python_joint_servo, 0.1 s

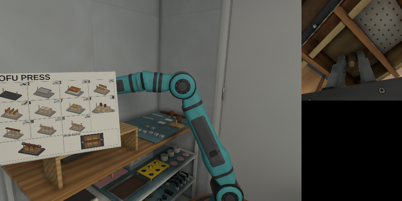R joints -43 20 81 0 79 -116, 646 542 77, 0 0 -100, -36 -93 0, 22. Base. Camera -340 890 489, 73 -65 -22, -66 -75 1
arm.servo_j([-0.747, 0.351, 1.406, -0.001, 1.381, -2.023])
arm.gripper.move(0.022)
base.move(0.000, 0.000, 0.000)

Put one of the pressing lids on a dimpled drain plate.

arm.servo_j([-0.748, 0.351, 1.404, -0.002, 1.384, -2.022])
